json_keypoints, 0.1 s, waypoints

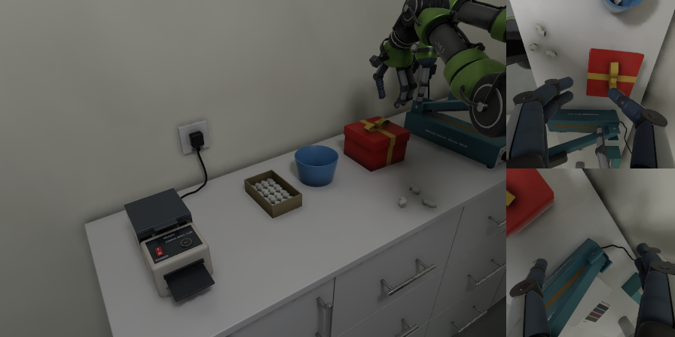R 682 -204 1044, 30 -15 -94, 77 -55 33, 126, tips 0 -75 146, 12 74 147, -12 74 147. L 597 -4 1073, -1 -3 -100, 100 -8 -1, 51, tips 0 35 145, 12 -33 147, -12 -33 147. Camera -40 760 1444, 76 -39 -52, -49 -87 -7
{"right": {"points": [646.1, -186.5, 1157.3, 625.9, -164.5, 1020.0, 738.3, -244.3, 1068.4], "thumb": [0.0, -74.8, 145.6], "index": [11.5, 73.7, 146.7], "middle": [-11.5, 73.6, 146.7]}, "left": {"points": [598.1, 0.1, 1193.2, 632.2, -6.6, 1073.0, 561.8, -1.1, 1073.5], "thumb": [0.0, 34.6, 145.3], "index": [11.5, -33.3, 146.8], "middle": [-11.5, -33.0, 146.6]}}

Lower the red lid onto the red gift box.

{"done": true}
